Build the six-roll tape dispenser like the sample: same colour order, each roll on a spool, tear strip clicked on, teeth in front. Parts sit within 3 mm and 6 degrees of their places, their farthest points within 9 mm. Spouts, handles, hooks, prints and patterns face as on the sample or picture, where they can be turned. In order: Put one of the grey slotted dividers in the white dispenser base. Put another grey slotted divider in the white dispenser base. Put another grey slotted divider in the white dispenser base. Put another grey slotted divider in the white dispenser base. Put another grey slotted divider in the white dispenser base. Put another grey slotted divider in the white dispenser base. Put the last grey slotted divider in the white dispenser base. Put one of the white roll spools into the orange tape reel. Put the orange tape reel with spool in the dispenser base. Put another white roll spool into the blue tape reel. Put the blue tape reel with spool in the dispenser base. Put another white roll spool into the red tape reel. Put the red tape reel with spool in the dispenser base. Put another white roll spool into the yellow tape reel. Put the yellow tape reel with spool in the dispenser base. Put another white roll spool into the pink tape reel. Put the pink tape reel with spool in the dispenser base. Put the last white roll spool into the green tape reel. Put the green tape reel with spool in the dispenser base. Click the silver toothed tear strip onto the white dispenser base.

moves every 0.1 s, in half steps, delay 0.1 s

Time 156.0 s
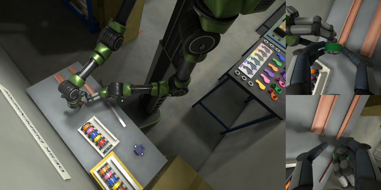C563 R446745353517585549519448583027t500477646i512521646m488522647e487661408 L457742355417553483529567569040t500530645i512472647m488472647e583681357

R477500513 L534490456504506498500
R474500514 L541482424507510497500
R482498509 L546476398509512497500
R491498506 L549478383511514495500
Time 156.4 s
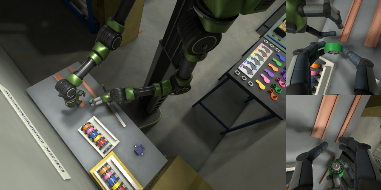C563 R442745355517585549519448583027t500477646i512521646m488522647e485660408 L463740346417555488533564569040t500530645i512472647m488472647e586680360

L550478377511516495500
L553482374511516495500
L553484374509516494500
L554486372510516492500
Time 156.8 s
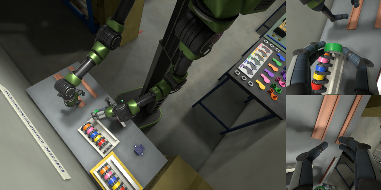C563 R441745355517585549519448584027t500477646i512521646m488522647e484660408 L472737325418557500541559570040t500530645i512472647m488472647e579681366

L554488372510516492500
L554492372510516492500
L554498372508516491500
L552502376508516491500
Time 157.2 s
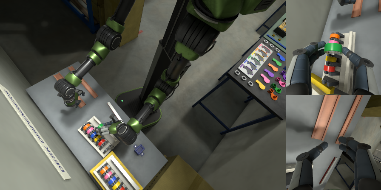C563 R441745355517585549519448584027t500477646i512521646m488522647e484660408 L481736303421560512550553569040t500530645i512472647m488472647e566683358

L547514387508516491500
L539524406508514491500
L527528438506510492500
L515526467
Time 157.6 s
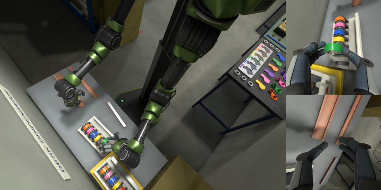C563 R441745355517585549519448583027t500477646i512521646m488522647e484660408 L488739284425562523559546566040t500530645i512472647m488472647e557681339

L508524488501502496500
L502520497502500497500
L502514501
hold
